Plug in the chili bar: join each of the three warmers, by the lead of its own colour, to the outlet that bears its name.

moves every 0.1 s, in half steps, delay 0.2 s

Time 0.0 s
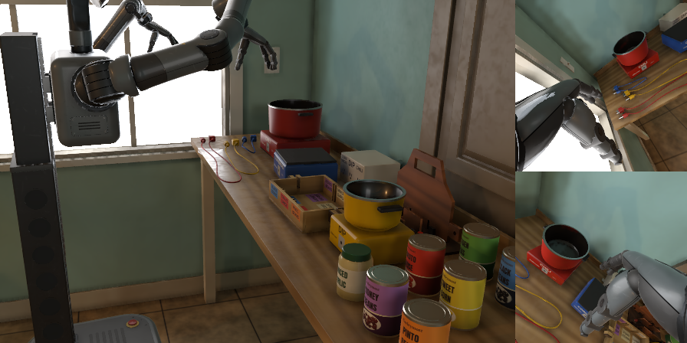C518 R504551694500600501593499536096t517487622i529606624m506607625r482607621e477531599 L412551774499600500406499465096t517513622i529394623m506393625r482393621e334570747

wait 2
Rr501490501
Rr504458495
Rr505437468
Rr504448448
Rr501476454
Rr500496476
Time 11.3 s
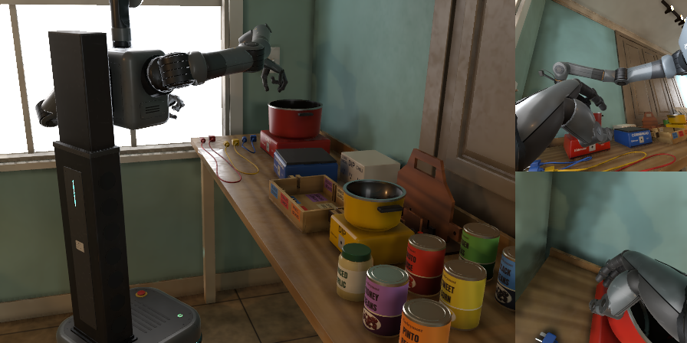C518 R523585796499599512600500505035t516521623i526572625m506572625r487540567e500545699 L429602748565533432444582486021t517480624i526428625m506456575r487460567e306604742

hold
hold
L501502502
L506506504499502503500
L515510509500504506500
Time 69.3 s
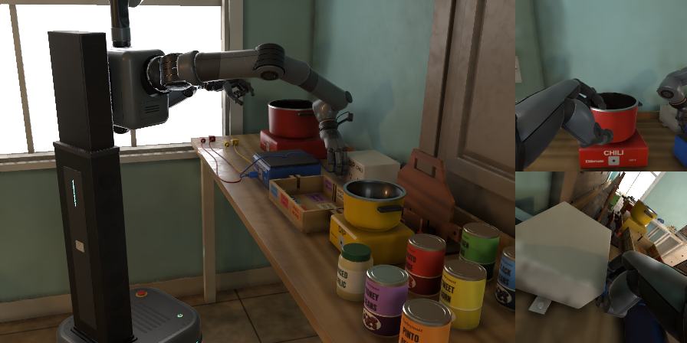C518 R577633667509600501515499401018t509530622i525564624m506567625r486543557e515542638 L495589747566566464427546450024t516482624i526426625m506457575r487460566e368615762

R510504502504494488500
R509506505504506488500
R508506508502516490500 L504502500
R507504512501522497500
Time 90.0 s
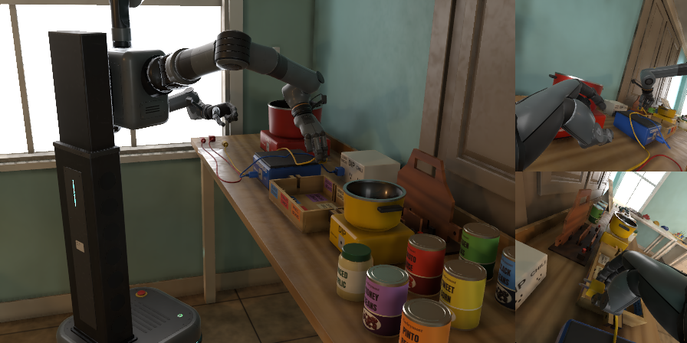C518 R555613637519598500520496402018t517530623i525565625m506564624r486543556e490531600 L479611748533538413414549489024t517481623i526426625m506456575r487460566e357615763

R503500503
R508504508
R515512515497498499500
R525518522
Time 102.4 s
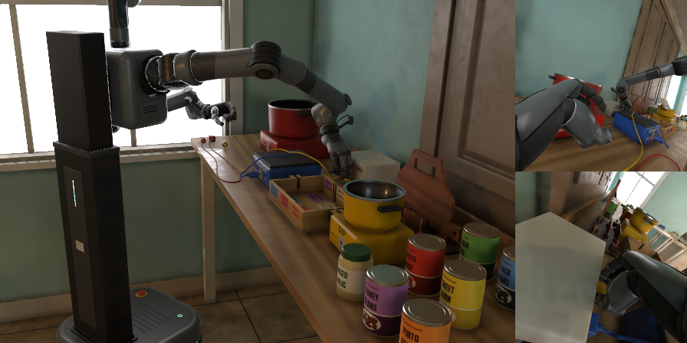C518 R579633654518598496512494401017t511533622i525566626m506567625r486543557e513541632 L477610747533538413414550489024t517481623i526426625m506456575r487460566e357615763

R524504516503518501500
R524500516502512506500 L509504501
R524498516502500510500 L507504501
R523496514502488510500
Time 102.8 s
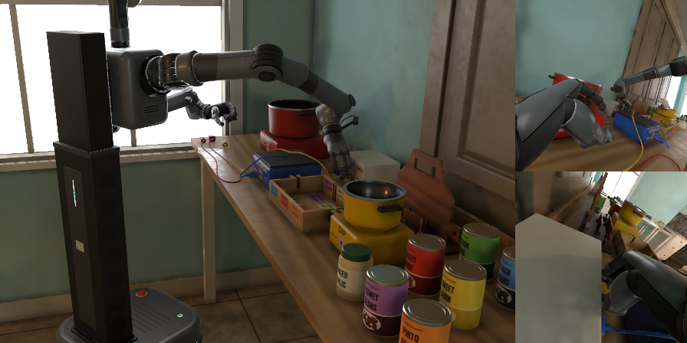C518 R579633655515599493497493400016t508534621i525565626m506568625r486543557e515544637 L478610747533538413414549489024t517481623i526426625m506456575r487460566e357615763

R522496510504476505500
R522496506504470498500e494478485
R523500503503474492500e493480483
R523502503504480488500 L506504504
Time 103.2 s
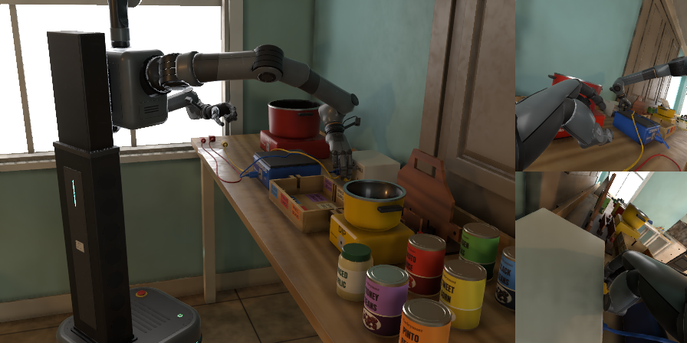C518 R579633654510599494509493401017t510533622i525566626m506567625r486543557e514543635 L478610747533538413414550489024t517481623i526426625m506456575r487460566e358615763

R525506507505492485500
R525508507505502487500 L509504501
R526506511504510494500
R525504513502512499500
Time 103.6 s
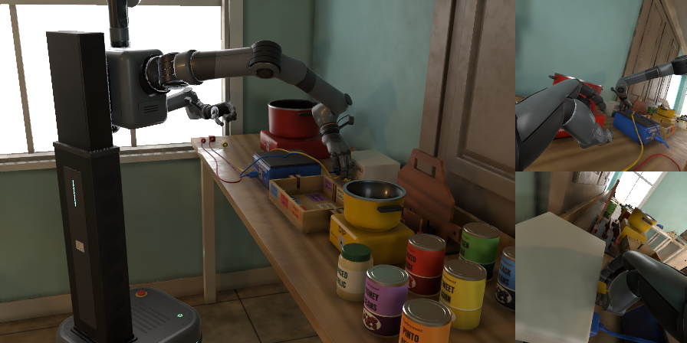C518 R579633654517598496511494401017t511533622i525566626m506567625r486543557e514541633 L477610747533538413414550489024t517481623i526426625m506456575r487460566e357615763

R522504512502502499500
R519502509503488497500
R515502505505478496500 L507502501
R512502504505474496500
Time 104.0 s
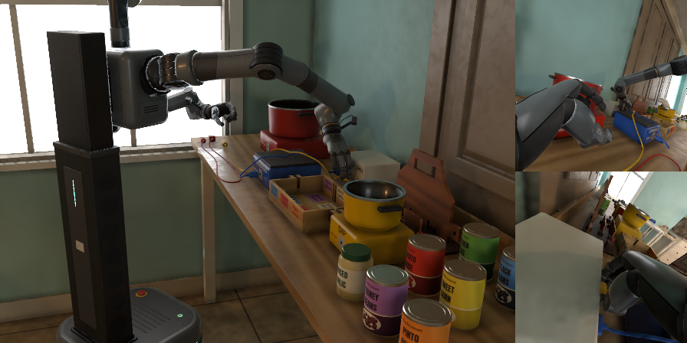C518 R579633654516599495507493400016t510534622i525566626m506567625r486543557e514542634 L478611747533538413414549489024t517481623i526426625m506456575r487460566e357615763

R510502502503476497500
R510500502503480497500
R510500502
R510500504501492497500
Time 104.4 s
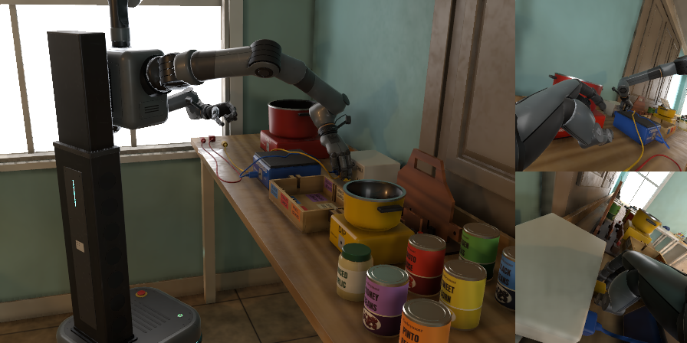C518 R578633654518598498521494402017t513533622i525567626m506566625r486543557e512539629 L478611748533538413414549489024t517481623i526426625m506456575r487460566e357615763

R510500504
hold
R512500502
hold
R512500502502498499500
R513502505502502499500t508544475i498471487
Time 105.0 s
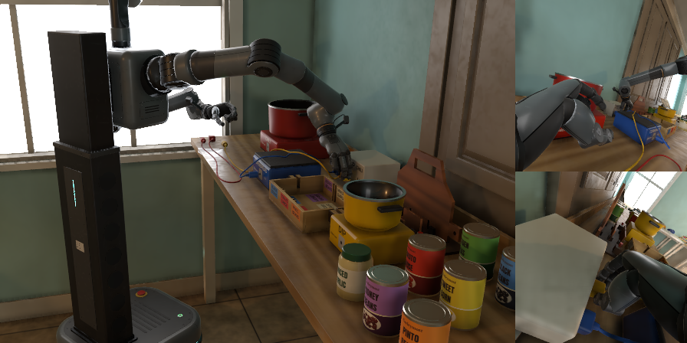C518 R578633654518598499523494403017t514532622i525566626m506566625r486543557e512539628 L478611748533538413414549489024t517481623i526426625m506456575r487460566e357615763

R516502506500506500500
R519502509500510500500
R522502510501514502500
R522502510501512502500t511544474
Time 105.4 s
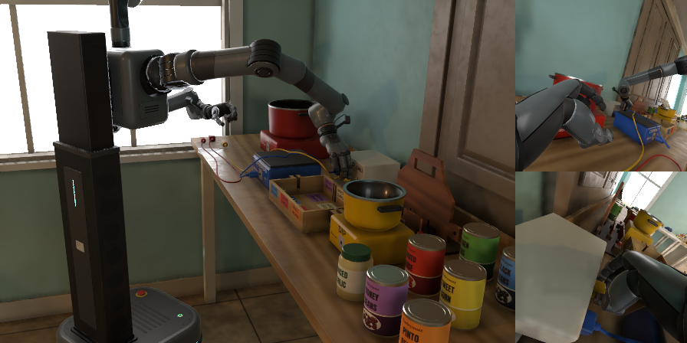C518 R578633654517598497518494402017t512532622i525566626m506566625r486543557e513540631 L478610747533538413414549489024t517481623i526426625m506456575r487460566e358615763

R524502510500508500500
R522498512501508502500
R522496512500506506500
R522496510502492506500 L505502502
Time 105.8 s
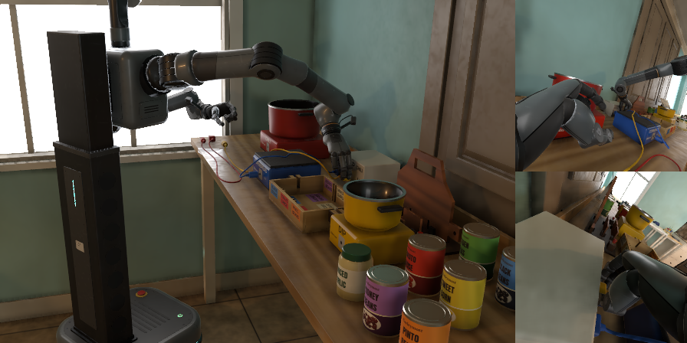C518 R579633654514599494507493400016t509533622i525565625m506567625r486543557e514542635 L478610747533538413414549489024t517481623i526426625m506456575r487460566e358615763

R522496506502478499500 L503502503
R521500504503476492500
R521502504504482488500
R522506506505492485500
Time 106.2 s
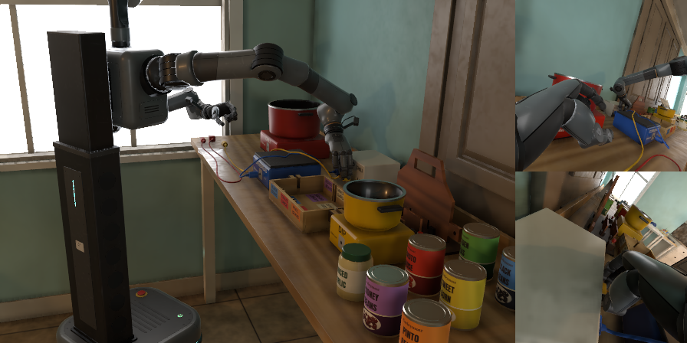C518 R579633654510599494512493401017t510533622i525566625m506567625r486543557e514542634 L478610747533538413414549489024t517481623i526426625m506456575r487460566e357615763

R524508510505504487500
R523508514502514490500
R524506516502520495500
R524504516503518501500
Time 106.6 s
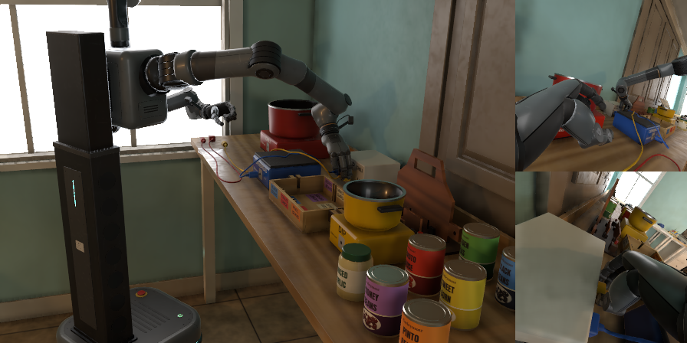C518 R579633654518598495507494400017t510533622i525566625m506567625r486543557e514542634 L477610747533538413414550489024t517481623i526426625m506456575r487460566e357615763

R522500517503512507500 L509504501
R521496515502498510500t515541476m500473487
R521496513501486508500 L505504502
R521496509502476504500
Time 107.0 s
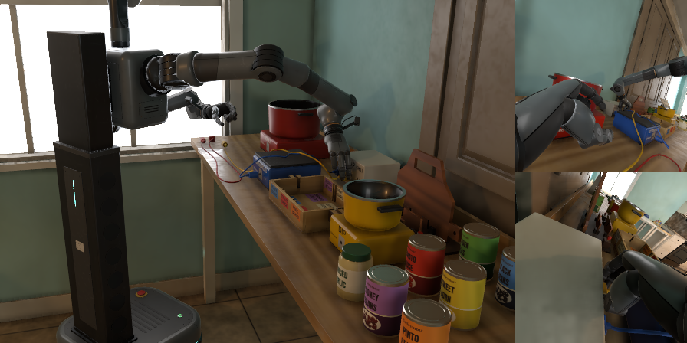C518 R580633655513599493496493400016t507535621i525566625m506568625r486543557e515544638 L478610747533538413414549489024t517481623i526426625m506456575r487460566e358615763

R522496506504472498500
R521498504504474494500
R523502503504480490500
R521504504505492485500
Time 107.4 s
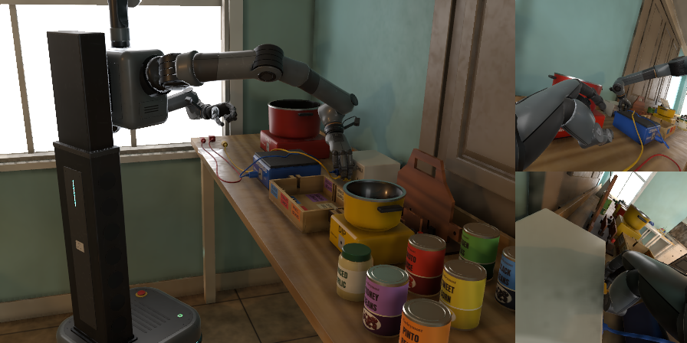C518 R579633655511599494511493401017t510533622i525566625m506567625r486543557e514543635 L478610747533538413414550489024t517481623i526426625m506456575r487460566e357615763

R522506506505502485500
R524506510503508492500
R522502512502510499500
R520502511503502501500
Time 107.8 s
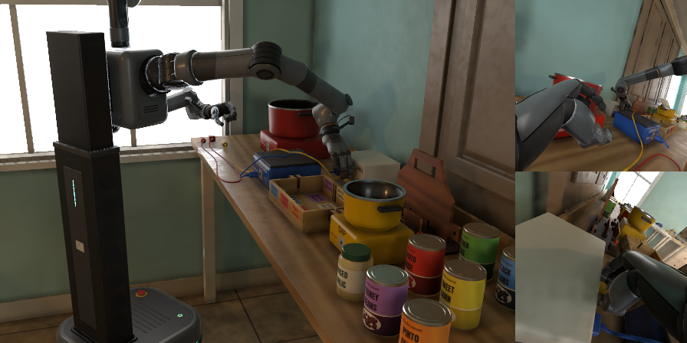C518 R579633654517598495509494401017t510533622i525566625m506567625r486543557e514542634 L478610747533538413414550489024t517481623i526426625m506456575r487460566e357615763

R517502510504490498500 L507502501
R513500505503478497500
R510500502502472495500
R507500501502474495500
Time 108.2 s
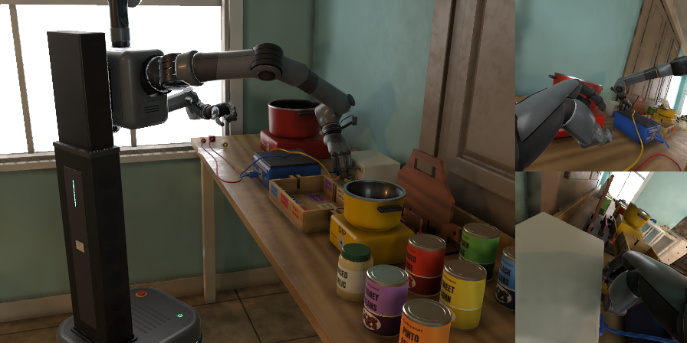C518 R579633655516599495508494401016t510533622i525566625m506567625r486543557e514542633 L478610747533538413414549489024t517481623i526426625m506456575r487460566e357615763

R507500501503480497500
R507500501
hold
R508500503501494497500
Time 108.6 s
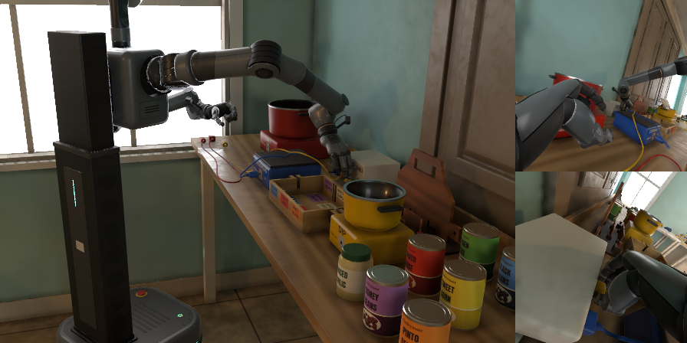C518 R579633654518598498522494403017t513532622i525567625m506566625r486543557e512540629 L478611747533538413414549489024t517481623i526426625m506456575r487460566e357615763

hold
R507500501
hold
Rt506535484i498477492m500482492
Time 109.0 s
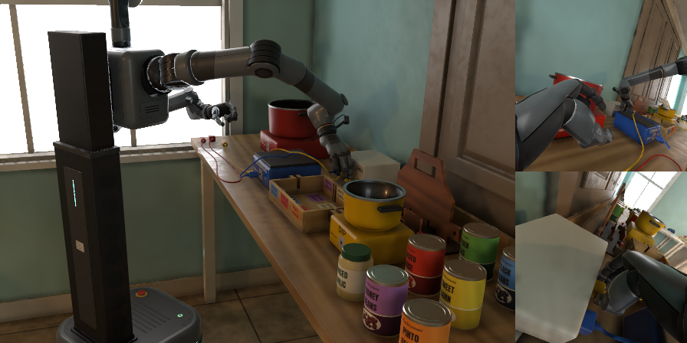C518 R578633654519598499523494403017t514532622i525567625m506566625r486543557e512539628 L478611747533538413414549489024t517481623i526426625m506456575r487460566e357615763

Rt502513496i499492498m500493498
R508500503t500499500i500501500m500501500
Rt500499500i500501500
Rt500499500i500502500m500502500
Rt500499500i500502500m500501500
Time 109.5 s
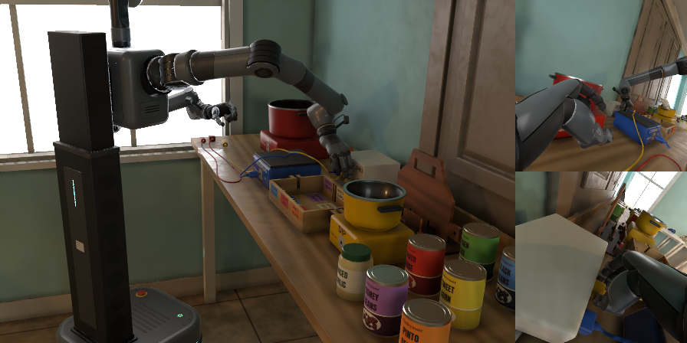C518 R579633654519598499523495403022t514529623i525568626m506568625r486543557e512539628 L478611747533538413414549489024t517481623i526426625m506456575r487460566e357615763

Rt501495499i500505499m500504499r500499501
R500498500500500500500t502492500m500507499r500499505
Rt503493500i500502499r500497507
Rt503496501m500501500r500498507
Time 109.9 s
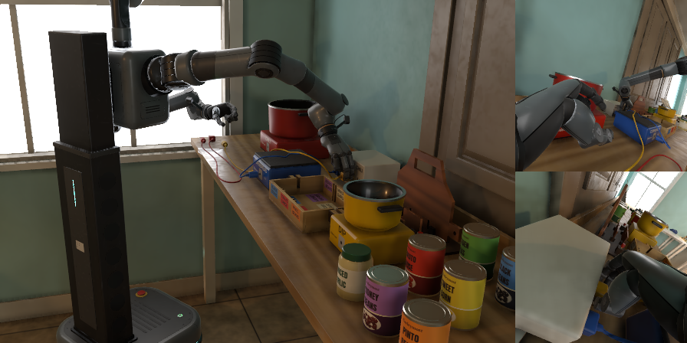C518 R580633655519598499524495403031t514525622i526572625m506572624r487542558e512539628 L479611748533538413414549489024t517481623i526426625m506456575r487460566e357615763

Rt502497501i500499500m500497500r500499505
R498502501502498499500r500500503
R497502499504496498500t501498501
R497504497504494500500r500500501
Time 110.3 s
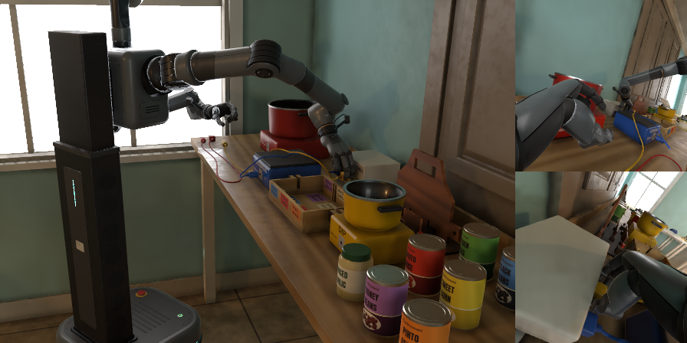C518 R579633654519598500524495403033t517522623i526572625m506573624r487540566e511539627 L479611747533538413414549489024t517481623i526426625m506456575r487460566e357615763

R494504496504494500500
R494502496504496498500
R497502497504496498500
hold
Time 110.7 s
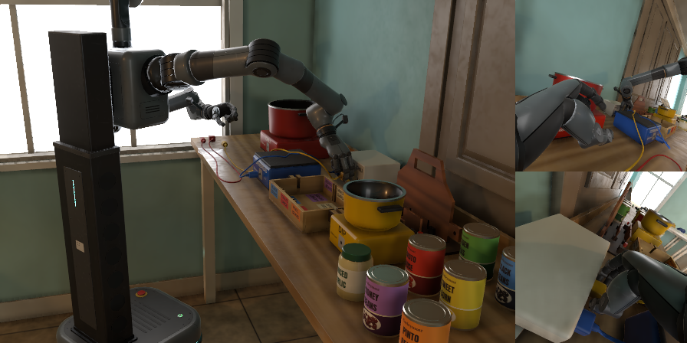C518 R579634654520598504528498404034t518521624i526572625m506572624r487540566e510538624 L479611747533538413414549489024t517481623i526426625m506456575r487460566e357615763

Rt499499500
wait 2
Rt499506500i500495500m500496500
L500500500
Rt500506500i500495500m500496500
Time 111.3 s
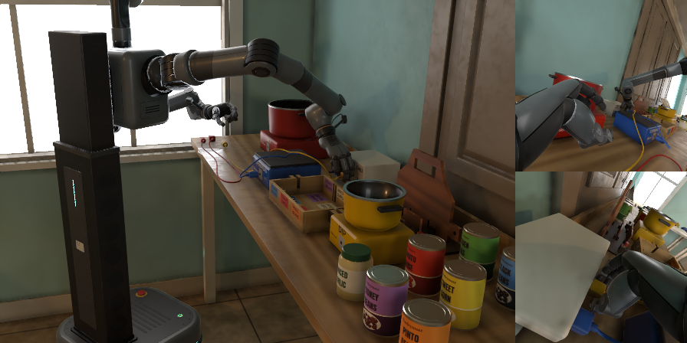C518 R578634654520598505529499404033t517522624i526571625m506571624r487540566e510538624 L479611747533538413414549489024t517481623i526426625m506456575r487460566e357615763

Rt500505500i500495500m500496500
Rt500500499i500497500m500496501
Ri500500499m500495500
Rt501511497i500494498m500497498
Rt503531489i499485495m500489494r500500498
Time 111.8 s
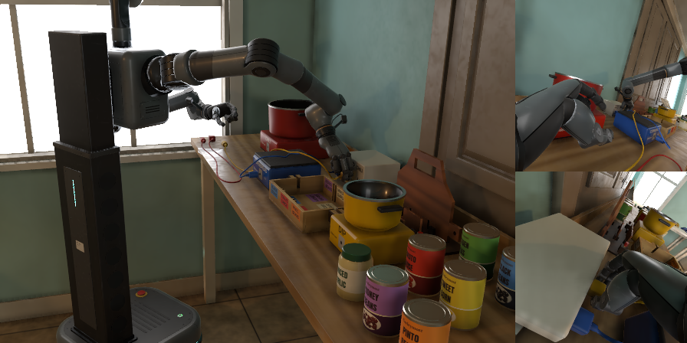C518 R578634654520598505529499404024t517526624i525566625m506566625r487540566e510538624 L479611747533538413414549489024t517481623i526426625m506456575r487460566e357615763

Rt505539484i498481494m500485492r500500497
hold
Rt506539481i498478492m500482492r500500497
Rt507543477i498476490m500480490r500500497
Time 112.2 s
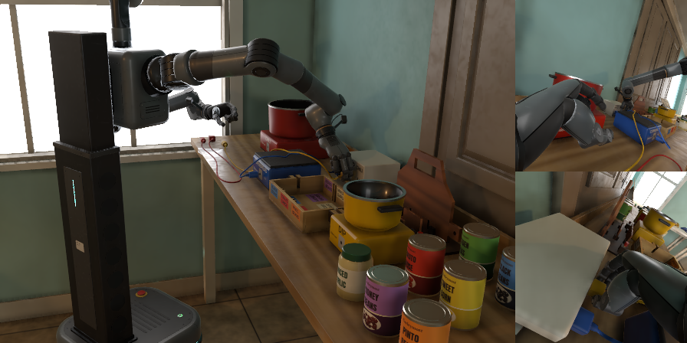C518 R578634654520598505529499404019t516530623i525566624m506565624r487540564e510538624 L479611747533538413414549489024t517481623i526426625m506456575r487460566e357615763

Rt508546474i498473489m500478489
Rr500500497
hold
R503500501r500501497
R505500502501504502500
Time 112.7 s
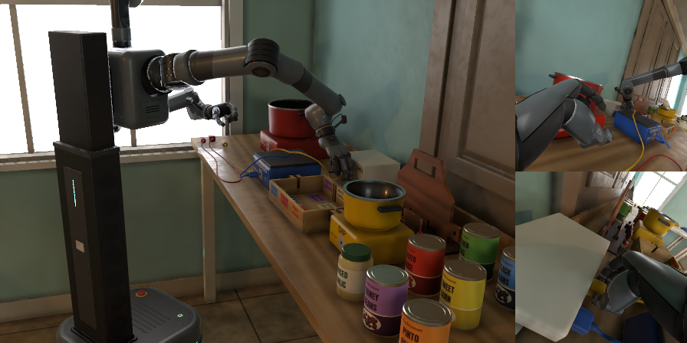C518 R578634654520598505529499404018t516530623i525566625m506565624r487540560e510538624 L479611747533538413414549489024t517481623i526426625m506456575r487460566e357615763

R510500504501510502500
R516500508500516504500r500501499e513506531
R519500509500516504500
R519502509501514502500
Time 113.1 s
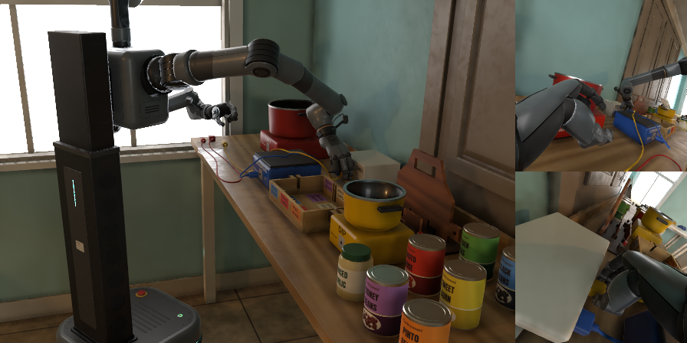C518 R579634654518598504522500402018t514530623i525565624m506566624r487541558e511539627 L478611747533538413414549489024t517481623i526426625m506456575r487460566e358615763

R520502511502510499500t512546474i498475489m500476488r500501499
hold
R517502510t512546474m500476489 L503502503
hold
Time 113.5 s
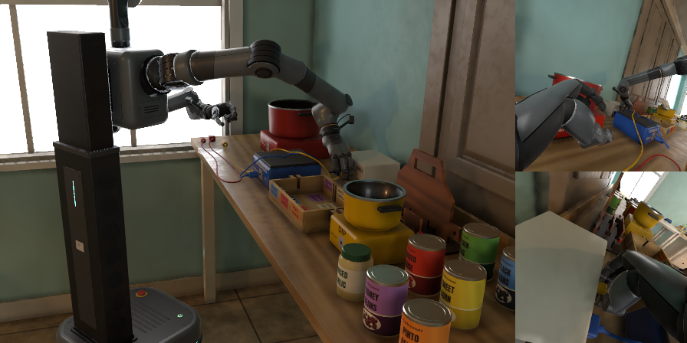C518 R579634654517599502513500401018t511531622i525564624m506567624r486542557e512540630 L478610747533538413414549489024t517481623i526426625m506456575r487460566e358615763

R517502510
R517502510501500502500
R518500512500504504500
R518498512500498504500
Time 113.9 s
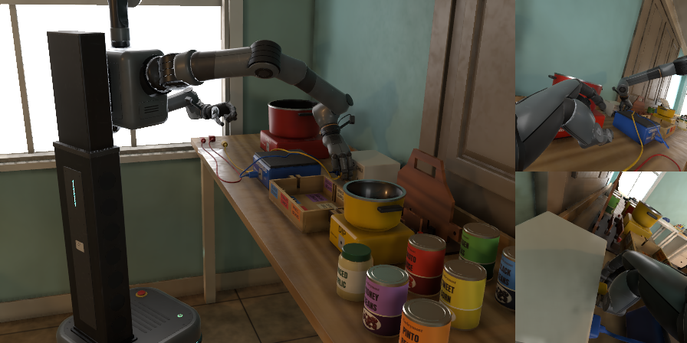C518 R579634654516599502513499401018t510531622i525564624m506567625r486543556e513540631 L478610747533538413414549489024t517481623i526426625m506456575r487460566e357615763

R518498508502486504500
R518500506504478498500
R517502504505478491500
R517506504505488487500 L506502500
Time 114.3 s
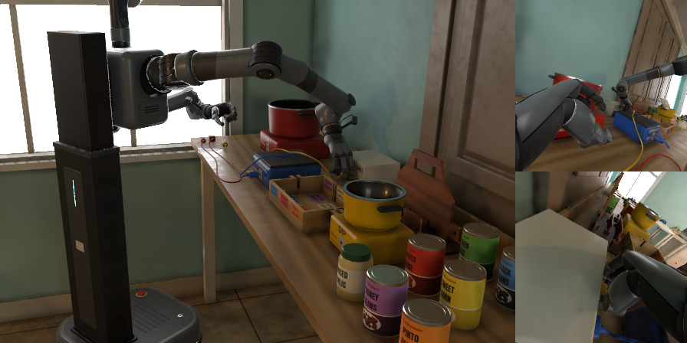C518 R580634654512599501516499401018t510531622i525564624m506567625r486543556e513540630 L478610747533538413414549489024t517481623i526426625m506456575r487460566e357615763

R518508506505500487500
R517508510502510490500 L509504501
R517508515501518493500
R516506517502520499500
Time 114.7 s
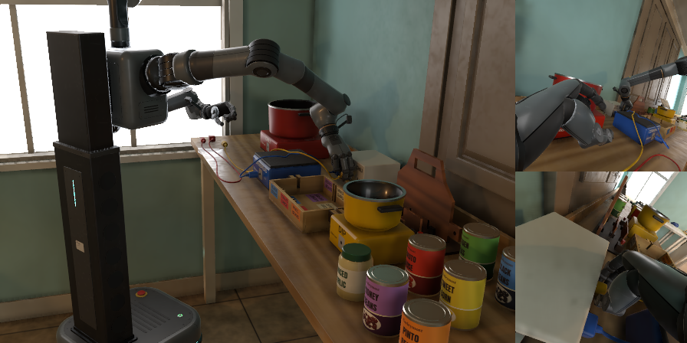C518 R579634654519598503519500402018t511531623i525564624m506567625r486543556e512540629 L478610747533538413414550489024t517481623i526426625m506456575r487460566e357615763

R518502516502516506500
R517500515501506508500
R518496512500494511500
R517496510500486506500
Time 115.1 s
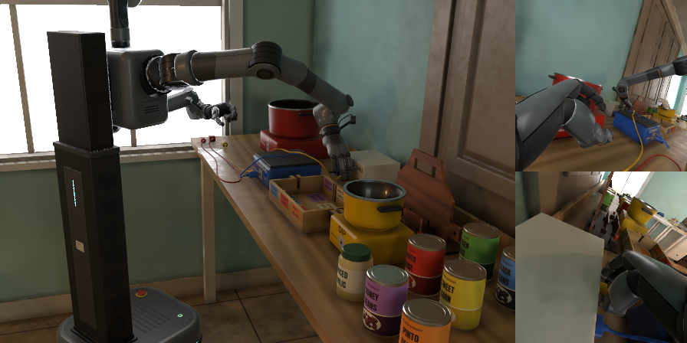C518 R580634654517599500504499400017t508532622i525564624m506568625r486543556e513542632 L478611747533538413414549489024t517481623i526426625m506456575r487460566e358615763

R516500506504480498500
R513500505504478494500
R510502504503480492500
R508502503503480492500
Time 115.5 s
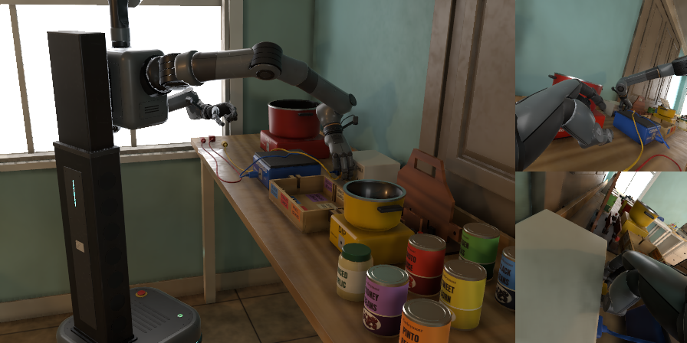C518 R580634654515599502514499401018t510531622i525565624m506567625r486543556e513541630 L478610747533538413414549489024t517481623i526426625m506456575r487460566e358615763

R505502502503478492500
R503502501503480492500
R503502501
hold
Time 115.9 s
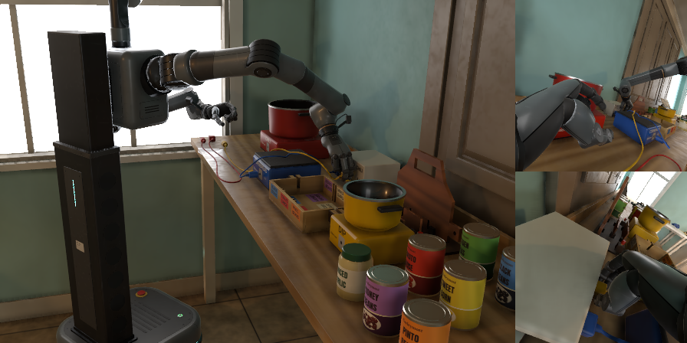C518 R579634654519598504525499403018t513531623i525565624m506566625r486543556e510539626 L478611748533538413414549489024t517481623i526426625m506456575r487460566e357615763

hold
R508502503500500500500
R510502504501504502500 L502500499
R514500507501510502500
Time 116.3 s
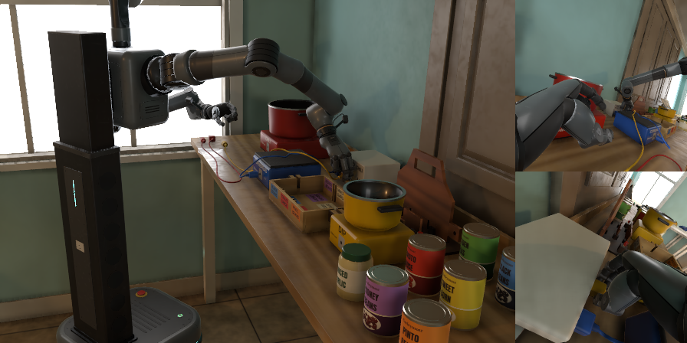C518 R579634654519598505526500403018t514531623i525565624m506566624r486543556e510538625 L478611748533538413414549489024t517481623i526426625m506456575r487460566e357615763

R519502509499516503500t508546474m500478489
R520502511499514503500 L503502501
R520500511501510502500t512545474m500476488
R519498509502508504500
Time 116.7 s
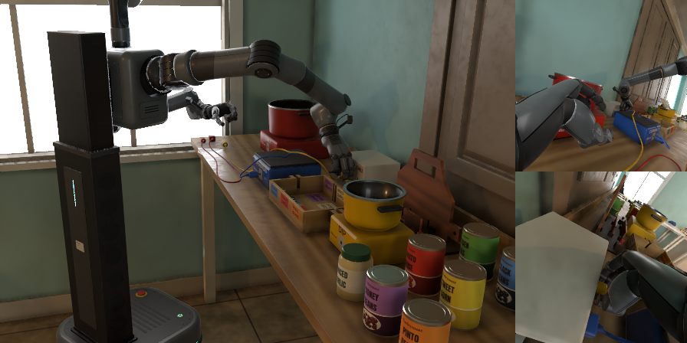C518 R579634654517599502516499401018t510531622i525565624m506567625r486543556e512540629 L478610747533538413414549489024t517481623i526426625m506456575r487460566e358615763

R519496509500508506500
R519496509500494504500
R519498505502480499500 L503502503
R519500503504476494500
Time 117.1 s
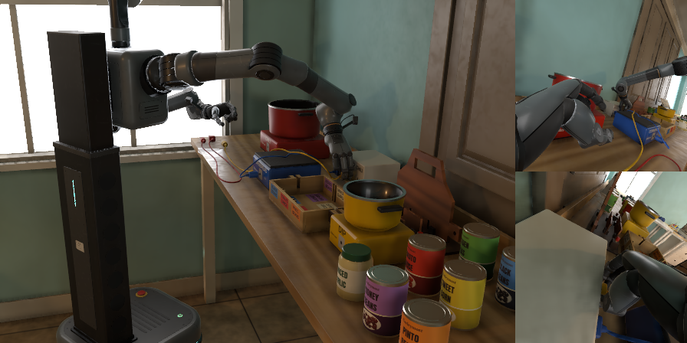C518 R580634654512599500511499401018t510531622i525564624m506567625r486543556e513542632 L478611747533538413414549489024t517481623i526426625m506456575r487460566e358615763

R519504503504482490500
R518506506505494487500
R518508508503506486500
R518508512502516490500
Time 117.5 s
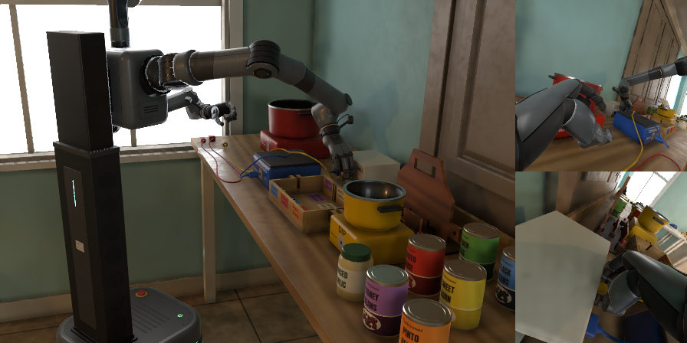C518 R580634654517598503521500402018t512531623i525565624m506567624r486543556e512540628 L478610747533538413414550489024t517481623i526426625m506456575r487460566e357615763

R516506513502522495500e510504528 L509504501
R517502515501520502500
R518500516499512509500
R515496511500500511500
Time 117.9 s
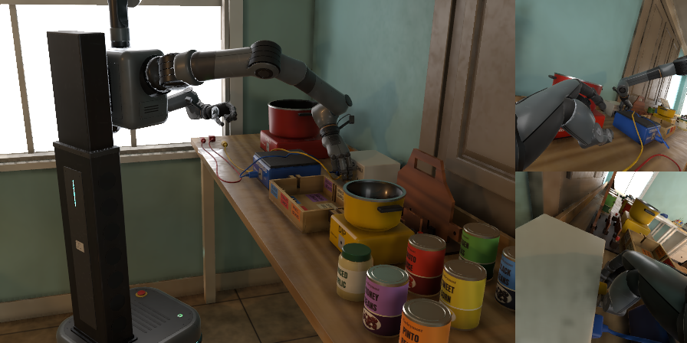C518 R580634655520598501506499400018t510532622i525565624m506568625r486543556e513541632 L478611747533538413414549489024t517481623i526426625m506456575r487460566e358615763

R514494507502488510500
R512496504502480506500
R513496501503474501500
R513498501502476495500
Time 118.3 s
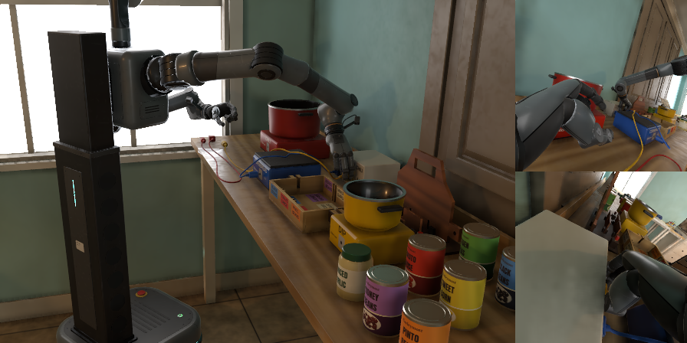C518 R580634655512599501512500401018t511531622i525565624m506567625r486543556e513541633 L478611747533538413414549489024t517481623i526426625m506456575r487460566e358615763

R513502501502482488500
R514504503503494486500
R513506505504504488500
R514506507502512495500
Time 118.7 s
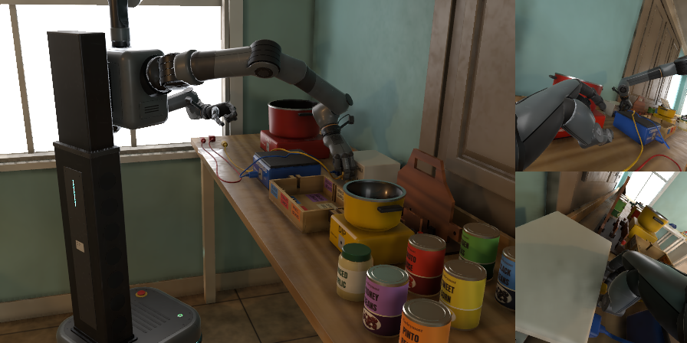C518 R580634655518598503520499402018t513531622i525565624m506566624r486543556e512540629 L478610747533538413414549489024t517481623i526426625m506456575r487460566e357615763

R515504509501512502500
R512502508501500502500
R508502503501486497500
R503502501503476497500
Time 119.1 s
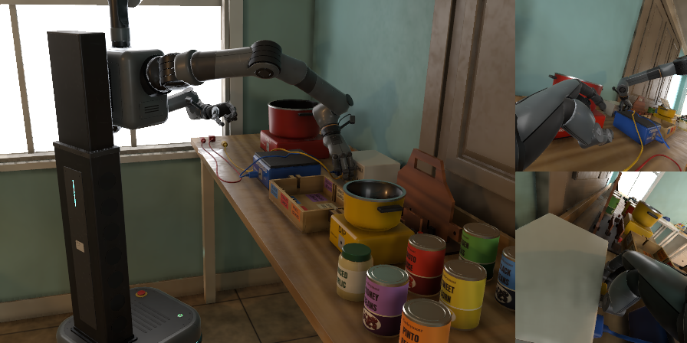C518 R580634655518598502514499401018t511531622i525565624m506567624r486543556e513540630 L478611747533538413414549489024t517481623i526426625m506456575r487460566e358615763

R501500497503474497500
R499500498501482497500
R499500498499490498500
hold
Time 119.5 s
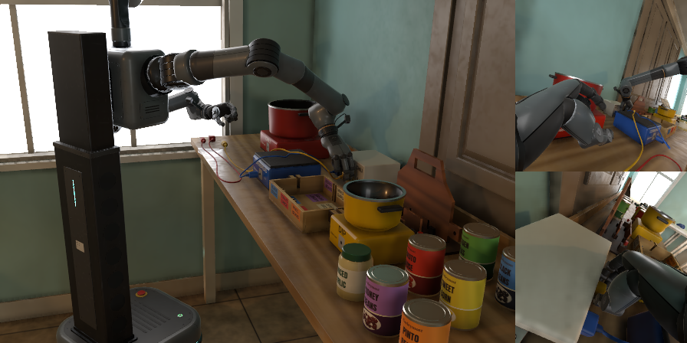C518 R580634654520598506527500404018t515530623i525565624m506566624r486543556e510538626 L479611747533538413414549489024t517481623i526426625m506456575r487460566e358615763

hold
Rt505537483i498480493m500483493
Rt501513496i499493498m500494498
Rt500499500i500501500m500501500
Rt500499500i500501500
Rt500499500i500502500m500502500
